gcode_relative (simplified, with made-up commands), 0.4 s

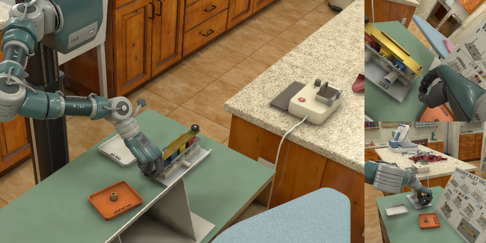R 525 -149 909, -1 0 -100, 100 9 -1, 19, tips 15 29 124, 23 62 125, 6 63 125, -10 40 61, -21 39 55. Base. Camera 1312 -1154 2045, -45 67 -59, 81 59 5

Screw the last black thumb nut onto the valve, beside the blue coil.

G91 G1 X1.3 Y5.2 Z89.1 A-0.1 B-0.2 C14.0 S3.3
M100 (thumb) -0.4 3.5 -1.2
M100 (index) -0.3 -1.3 -0.3
M100 (middle) 0.2 -0.9 -1.0
M100 (ring) 0.1 0.9 -2.5
M100 (little) -0.7 1.1 -2.4
